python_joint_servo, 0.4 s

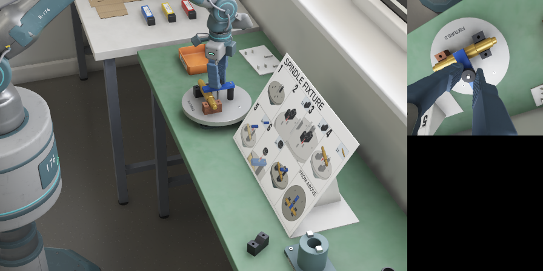R joints -29 49 79 0 52 47, 602 319 114, 0 0 -100, 31 95 0, 25. Torso joints 178. Base. Camera 756 -1378 1235, -9 78 -62, 99 12 0
arm.servo_j([-0.510, 0.850, 1.380, -0.004, 0.909, 0.823])
arm.gripper.move(0.025)
torso.move(0.178)
base.move(0.000, 0.000, 0.000)

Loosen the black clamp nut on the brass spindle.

arm.servo_j([-0.515, 0.827, 1.424, -0.002, 0.888, -0.123])
arm.gripper.move(0.000)
